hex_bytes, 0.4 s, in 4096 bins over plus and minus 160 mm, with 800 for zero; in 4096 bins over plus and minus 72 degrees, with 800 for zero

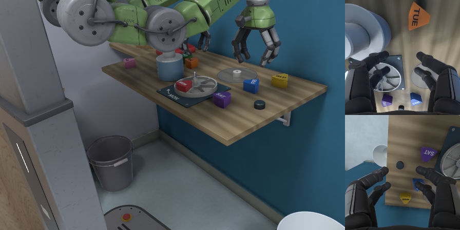R 213 296 825, 0 100 0, -72 0 70, 53, tips 18 -35 146, 18 34 147, -18 34 147, -18 -34 147. L 57 356 1160, -1 100 -1, 88 1 48, 54, tips 18 35 147, 18 -35 147, -18 -35 147, -18 35 147. Base. Camera 463, -4 49 87, 100 9 0

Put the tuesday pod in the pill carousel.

8008057FE800800800933800800800800800800800800800800800800BD094B8FF80180883B92A800800800800800800800800800800800800800800800
